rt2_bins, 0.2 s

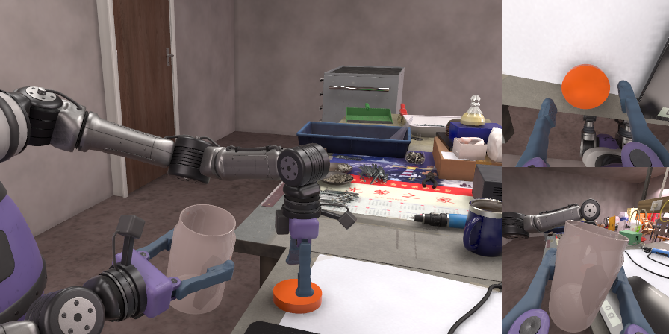R 494 88 929, 34 94 0, 91 -33 -27, 85. L 591 296 806, -1 0 -100, 41 -91 0, 100. Camera 774 -462 1240, -33 90 -28, 94 34 0

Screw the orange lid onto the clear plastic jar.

0 127 128 128 119 105 128 62 128 128 126 128 128 128 0
